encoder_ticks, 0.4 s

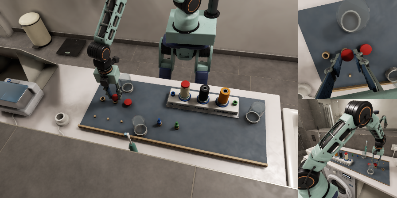R joints 46 43 23 86 -19 54 -19, 513 -289 73, 1 0 -100, -2 100 0, 36. Torso joints 419. Base. Camera 1085 81 914, -55 -19 -81, -20 97 -9
2573,2533,2307,3030,1834,2667,1830,36,419,0,0,2048

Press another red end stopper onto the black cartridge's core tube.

2523,2416,2328,3132,1867,2680,1903,26,419,0,0,2048
